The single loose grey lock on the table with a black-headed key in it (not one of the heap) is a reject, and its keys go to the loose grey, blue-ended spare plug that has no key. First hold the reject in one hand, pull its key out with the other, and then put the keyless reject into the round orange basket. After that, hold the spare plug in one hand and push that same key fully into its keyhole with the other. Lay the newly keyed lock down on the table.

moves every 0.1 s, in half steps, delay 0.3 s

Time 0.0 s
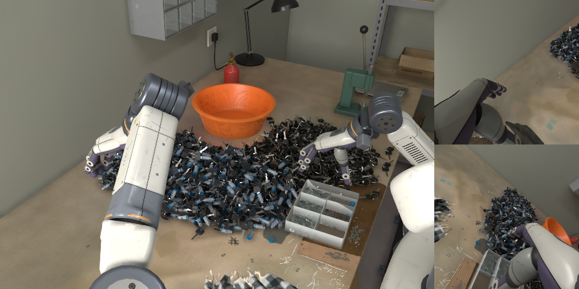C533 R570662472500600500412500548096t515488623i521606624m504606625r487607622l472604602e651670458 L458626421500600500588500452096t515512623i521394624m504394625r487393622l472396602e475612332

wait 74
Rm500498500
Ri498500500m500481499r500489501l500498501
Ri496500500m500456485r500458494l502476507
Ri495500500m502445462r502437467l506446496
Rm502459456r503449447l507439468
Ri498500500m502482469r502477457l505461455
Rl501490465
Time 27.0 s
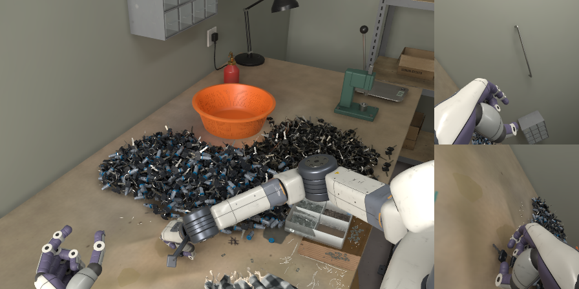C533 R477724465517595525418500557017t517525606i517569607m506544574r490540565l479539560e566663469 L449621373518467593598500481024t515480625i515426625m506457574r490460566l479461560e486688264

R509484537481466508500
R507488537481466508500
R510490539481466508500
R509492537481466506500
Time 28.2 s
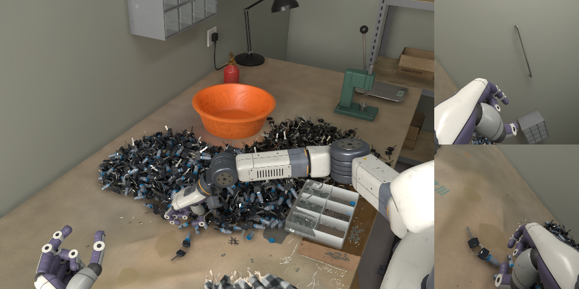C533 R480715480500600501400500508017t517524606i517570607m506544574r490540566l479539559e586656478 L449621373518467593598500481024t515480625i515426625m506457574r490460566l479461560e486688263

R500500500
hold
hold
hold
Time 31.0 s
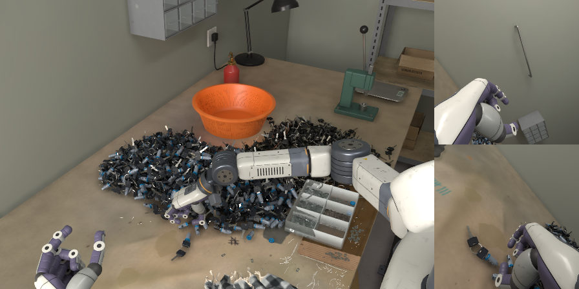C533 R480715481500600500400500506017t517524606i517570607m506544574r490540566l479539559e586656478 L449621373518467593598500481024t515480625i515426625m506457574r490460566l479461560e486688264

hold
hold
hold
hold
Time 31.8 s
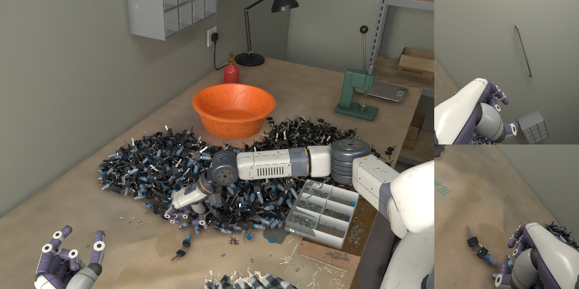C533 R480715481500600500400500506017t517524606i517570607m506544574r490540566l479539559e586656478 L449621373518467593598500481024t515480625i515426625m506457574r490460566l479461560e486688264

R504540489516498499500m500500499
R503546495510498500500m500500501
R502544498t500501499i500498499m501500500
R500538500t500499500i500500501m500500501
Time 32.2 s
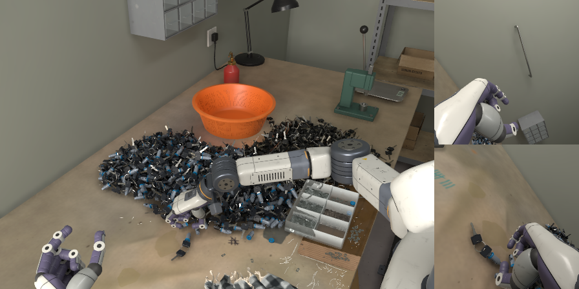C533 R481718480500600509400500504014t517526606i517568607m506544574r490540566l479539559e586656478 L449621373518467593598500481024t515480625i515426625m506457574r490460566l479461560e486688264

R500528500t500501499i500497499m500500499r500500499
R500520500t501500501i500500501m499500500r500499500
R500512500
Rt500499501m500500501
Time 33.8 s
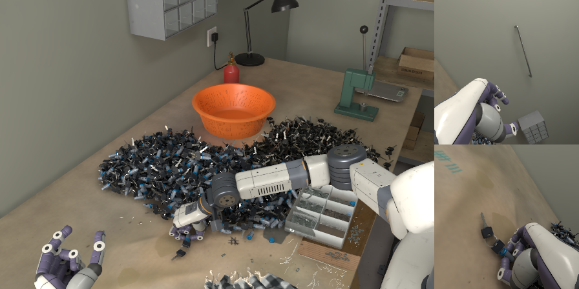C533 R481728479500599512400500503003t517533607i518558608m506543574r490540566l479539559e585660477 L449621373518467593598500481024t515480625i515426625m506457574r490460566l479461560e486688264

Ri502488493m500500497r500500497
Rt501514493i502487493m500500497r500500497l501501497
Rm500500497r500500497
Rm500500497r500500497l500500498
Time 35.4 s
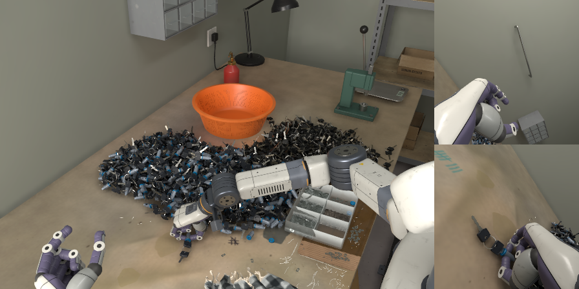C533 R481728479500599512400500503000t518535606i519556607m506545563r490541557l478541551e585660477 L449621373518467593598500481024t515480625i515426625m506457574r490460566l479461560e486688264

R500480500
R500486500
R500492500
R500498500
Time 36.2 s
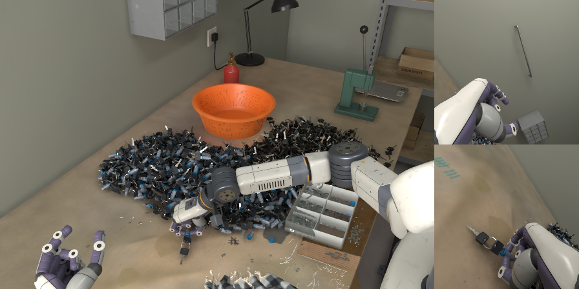C533 R481723479500599512400500503000t518535606i519556607m506545563r490542556l478542551e586658477 L449621373518467593598500481024t515480625i515426625m506457574r490460566l479461560e486688264

hold
hold
hold
hold
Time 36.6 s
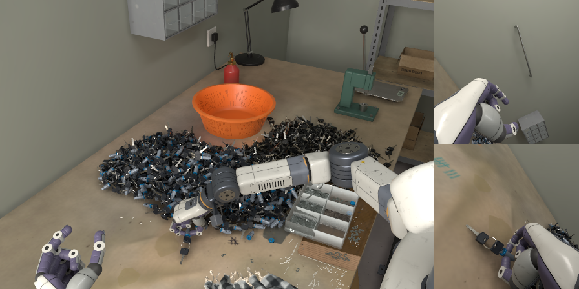C533 R481723479500599512400500503000t518535606i519556607m506545563r490542556l478542551e586658477 L449621373518467593598500481024t515480625i515426625m506457574r490460566l479461560e486688264

hold
hold
hold
hold
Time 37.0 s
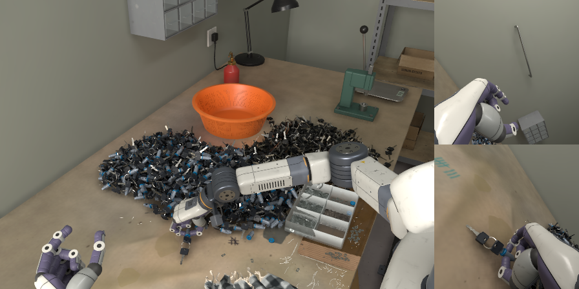C533 R481723479500599512400500503000t518535606i519556607m506545563r490542556l478542551e586658477 L449621373518467593598500481024t515480625i515426625m506457574r490460566l479461560e486688264

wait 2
R500488500 Lt500497500i500501500
R500474500 Lt500499500
R500456500
R500442498503500504500 Li500501500
R499424496504502511500e518470509
R498412490506502519500
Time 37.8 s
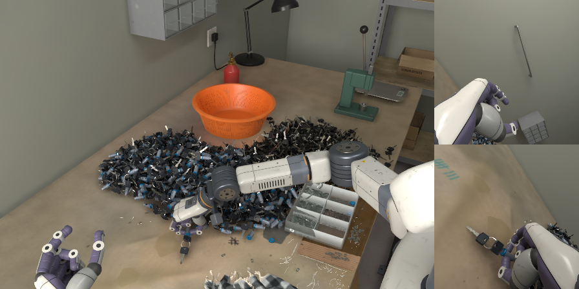C533 R481722479500599512400500503000t518535606i519556607m506545563r490542556l478542551e586658477 L449621374518467593598500481022t515479625i515427625m506457574r490460566l479461560e486688264

R494400479507502527500
R489392463510502533500
R484390450511502535500
R481396443510500533500
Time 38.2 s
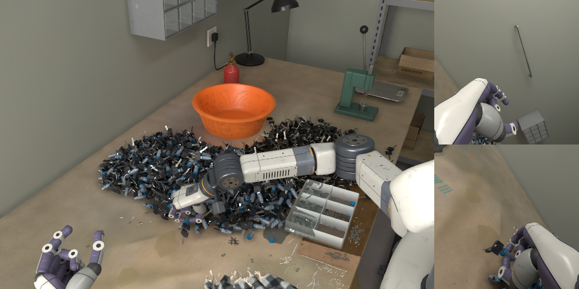C533 R481708479494599515400493504000t518535606i519556607m506545563r490542556l478542551e589653479 L449621373518467593598500481022t515479625i515427625m506457574r490460566l479461560e486688264

R479404435510500533500
R476406429512500532500
R475408425512500532500e477496498
R475410423512500532500
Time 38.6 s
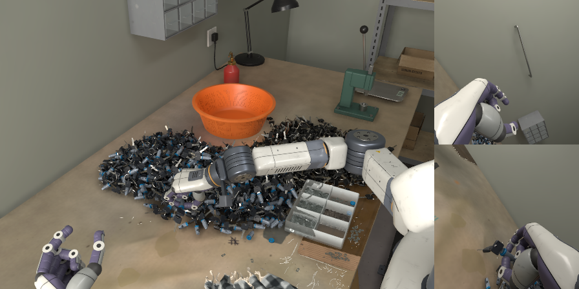C533 R477688470473594521404472504000t518535606i519556607m506545563r490542556l478542551e594650480 L449621373518467593598500481022t515479625i515427625m506457574r490460566l479461560e486688263

R475412423514498532500
R475412421514498532500
R473414422514498532500
R472414420514498532500
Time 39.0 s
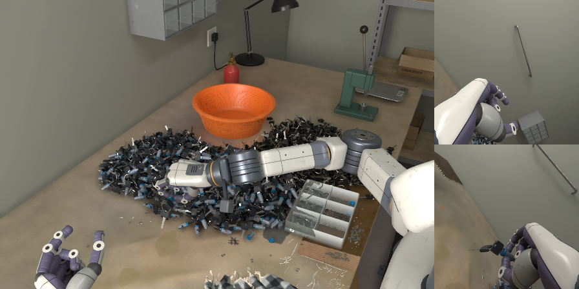C533 R472669457454584529412452501000t518535606i519556607m506545563r490542556l478542551e590650479 L449621373518467593598500481022t515479625i515427625m506457574r490460566l479461560e486688264

R473416422514496532500e435500480
R474414419516496531500e433494478
R475414421516496530500e432490476
R474416419516496530500e427492469
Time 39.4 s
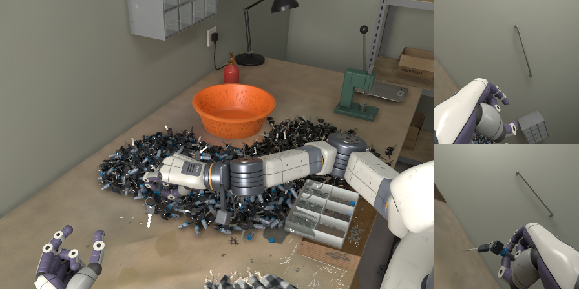C533 R466652442437569535425435494000t518535606i519556607m506545563r490542556l478542551e579652477 L449621374518467593598500481022t515479625i515427625m506457574r490460566l479461560e486688264

R472416420516494530500e431490469
R472418420516494530500e430488463 L500500502
R474422428516494528500t502513493i503486491r500501500e438484465 L502498508
R477432435515496524500 L503494518
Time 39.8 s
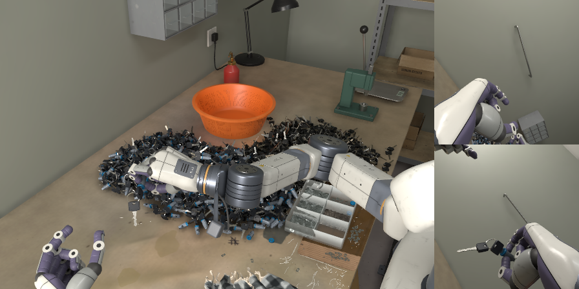C533 R461635427424552540439422485000t518535606i519556607m506545563r490542556l478542551e566650472 L449621373518467593598500481022t515479625i515427625m506457574r490460566l479461560e486688264

R481442445512496520500 L506490531
R485452454511496516500 L508486541
R490464467509496513500 L507488537
R493474477506498509500 L505490527
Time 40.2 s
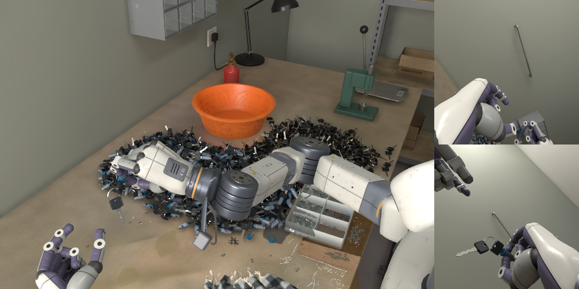C533 R455619413415533541455415475000t518535606i519556607m506545563r490543556l478542551e554647465 L449621375518467593598500481022t515479625i515427625m506457574r490460566l479461560e486689265

R495486487 L503496516
L501498506
hold
hold
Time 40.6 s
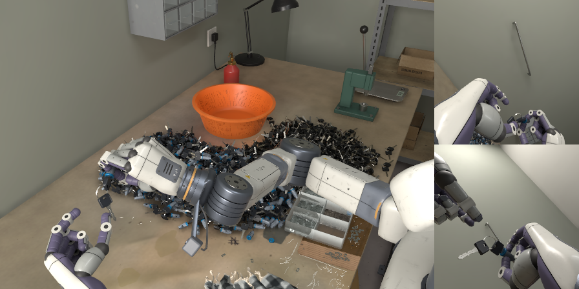C533 R453611406412523541463413469000t518535606i519556607m506545563r490543556l478542551e548645461 L451618382518467593598500481022t515479625i515427625m506457574r490460566l479461560e483690274

hold
hold
hold
hold
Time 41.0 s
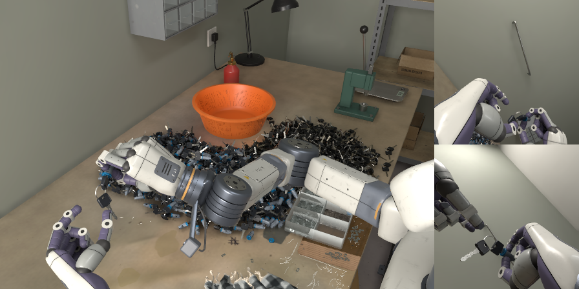C533 R452610405412522541463412468000t518535606i519556607m506545563r490543556l478542551e547645460 L451618382518467593598500481022t515479625i515427625m506457574r490460566l479461560e483691275

hold
hold
hold
hold
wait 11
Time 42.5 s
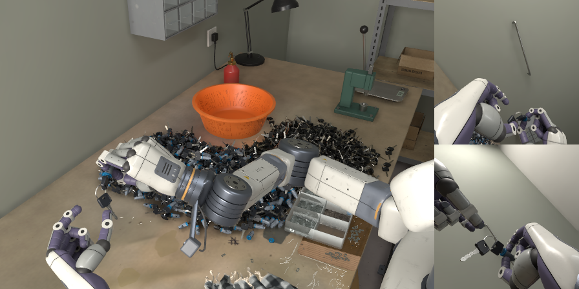C533 R452610405412522541463412468000t518535606i519556607m506545563r490543556l478542551e547645461 L451618382518467593598500481022t515479625i515427625m506457574r490460566l479461560e483691275

hold
hold
hold
hold
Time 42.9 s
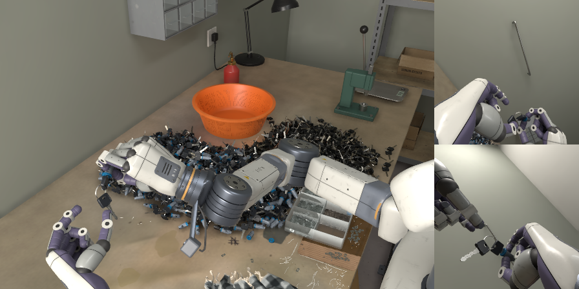C533 R452610405412522541463412468000t518535606i519556607m506545563r490543556l478542551e547645461 L451618382518467593598500481022t515479625i515427625m506457574r490460566l479461560e483691275

hold
Rt503513494
hold
hold
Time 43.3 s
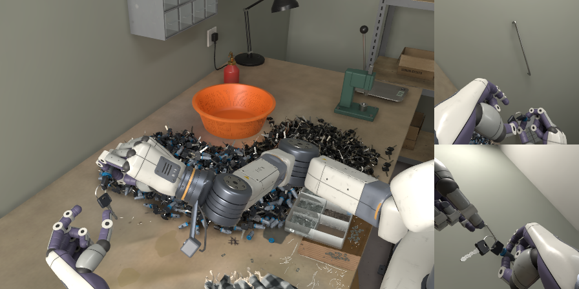C533 R452610405412522541463412468000t518535606i519556607m506545563r490543556l478542551e547645461 L451618382518467593598500481022t515479625i515427625m506457574r490460566l479461560e483691275

hold
hold
hold
hold
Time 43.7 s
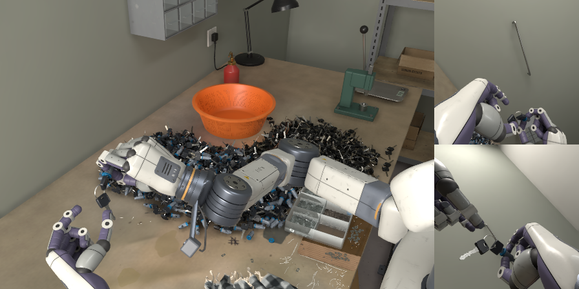C533 R452610405412522541463412468001t518534606i519556607m506545563r490543556l478542551e547645461 L451618382518467593598500481022t515479625i515427625m506457574r490460566l479461560e483691275

hold
hold
hold
hold
hold
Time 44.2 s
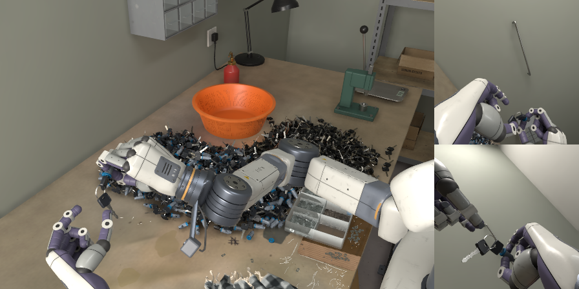C533 R452610405412522541463412468001t519534606i519556607m506545563r490543556l478542551e547645461 L451618382518467593598500481022t515479625i515427625m506457574r490460566l479461560e483691275

hold
hold
hold
hold
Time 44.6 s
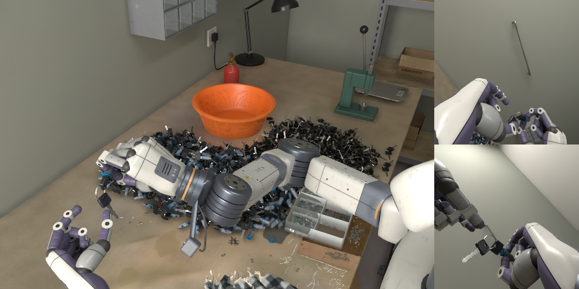C533 R452610405412522541463412468001t519534606i519556607m506545563r490543556l478542551e547645461 L451618382518467593598500481022t515479625i515427625m506457574r490460566l479461560e483691275

hold
hold
hold
hold
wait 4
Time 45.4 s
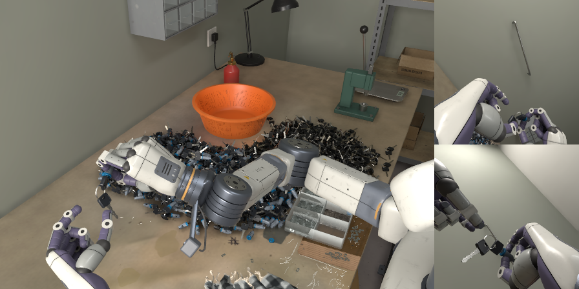C533 R452610405412522541463412468001t519534606i519556607m506545563r490543556l478542551e547645461 L451618382518467593598500481022t515479625i515427625m506457574r490460566l479461560e483691275

hold
hold
hold
hold
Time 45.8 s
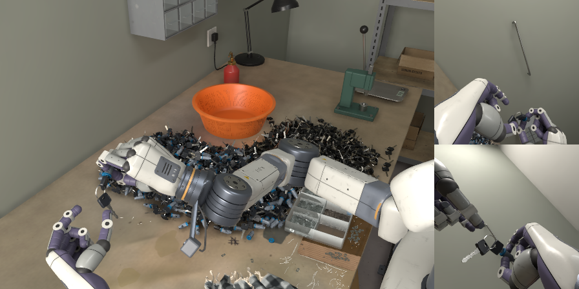C533 R452610405412522541463412468001t519534606i519556607m506545563r490543556l478542551e547645461 L451618382518467593598500481022t515479625i515427625m506457574r490460566l479461560e483691275

hold
hold
hold
hold
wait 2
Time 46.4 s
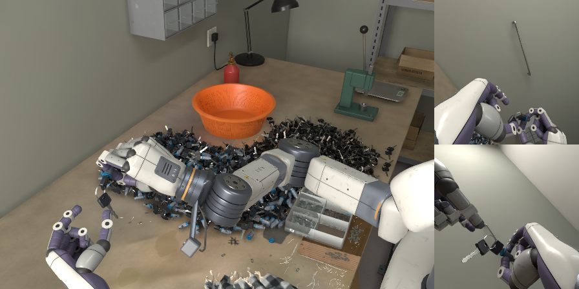C533 R452610405412522541463412468001t519534606i519556607m506545563r490543556l478542551e547645461 L451618382518467593598500481022t515479625i515427625m506457574r490460566l479461560e483691275

hold
hold
hold
hold
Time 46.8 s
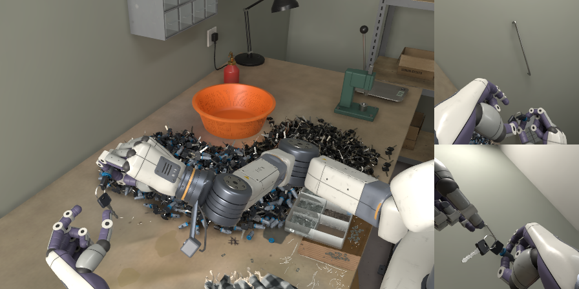C533 R452610405412522541463412468001t519534606i519556607m506545563r490543556l478542551e547645461 L451618382518467593598500481022t515479625i515427625m506457574r490460566l479461560e483691275

hold
hold
hold
hold
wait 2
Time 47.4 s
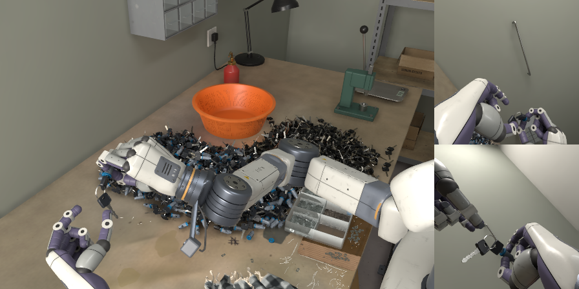C533 R452610405412522541463412468001t519534606i519556607m506545563r490543556l478542551e547645461 L451618382518467593598500481022t515479625i515427625m506457574r490460566l479461560e483691275

hold
L501498506502496508500t500495500i500505500
L503496514505492515500
L505494526508488523500t500495500i500505500
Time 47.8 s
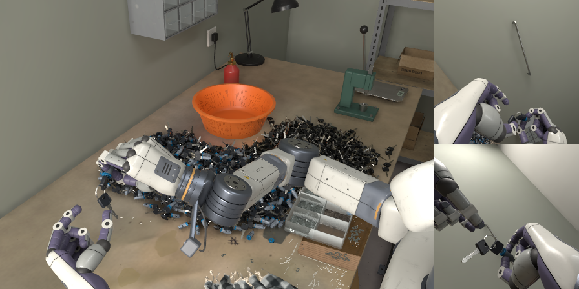C533 R452610405412522541463412468001t519534606i519556607m506545563r490543556l478542551e547645461 L451618382518467593598500481022t515479625i515427625m506457574r490460566l479461560e483691275

L506492533509488527500t500495499i500505499r500500499l500500499
L508488541507488525500t501482495i502517495m500500498r500500497l500500498e508526564
Rt501514493 L507486546506490519500t501494499i501506499m500500499r500500499l500500499e502516565
L506484544t502487496i502512496m500500497r500500498l501499498
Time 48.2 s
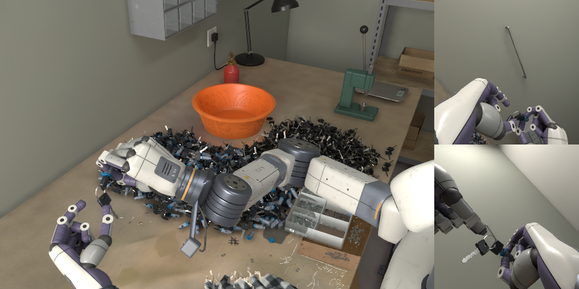C533 R452610405412522541463413468001t519534606i519556607m506545563r490543556l478542551e547645461 L451617385516466593598511487015t515474625i515432625m506457574r490460566l479461560e485694280

L505486538t499510503i498491503m500500502r500500502l501500501
L505490526t499510502m500500502
L503494516t499513503i498489503
R502500498 L502498508500500500500t500505501
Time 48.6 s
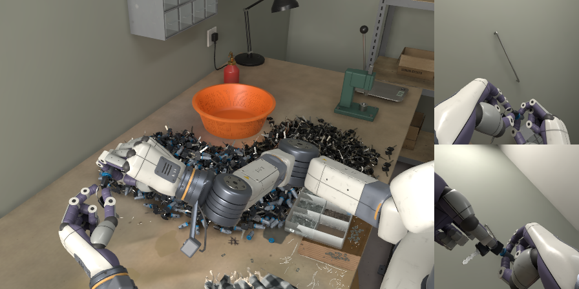C533 R452610405412522541463412469001t518534606i519556607m506545563r490543556l478542551e547645461 L453614394515465592597522492000t516461621i517445622m506457572r490460564l479461558e485698292

Lt500501500i500499500
hold
hold
hold
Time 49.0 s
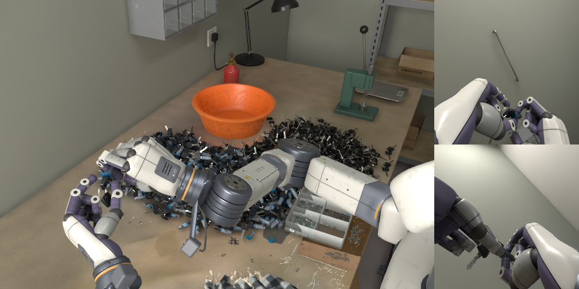C533 R452610405412522541463412468001t518534606i519556607m506545563r490543556l478542551e547645461 L453613397515465592597522492014t515474625i515433626m506457574r490460566l479461559e485697297

Lt500495500i500505500
hold
Lt500495500i500506500
Lt500496500i501506500
